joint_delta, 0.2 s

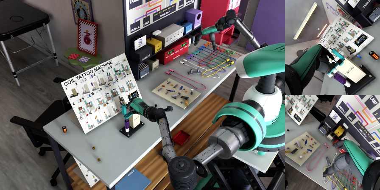R joints 77 60 -32 113 74 -102 31, 466 -263 1199, 0 0 -100, 99 17 0, 96, tips 15 -12 123, 21 106 124, 4 106 125, -13 107 122, -28 104 102. L joints 55 85 -62 128 6 -41 69, 538 291 1032, 61 11 -78, -78 22 -58, 0, tips 13 -40 121, 15 -62 125, 7 -43 74, -10 -41 66, -22 -39 59. Torso joints 275. Base. Camera -146 971 1950, 51 -57 -65, -75 -67 0

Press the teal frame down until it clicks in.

R504493495492495499497500 L490484492481482506508515t506518505i500500500m500500500r500500500l500500499 B500500500
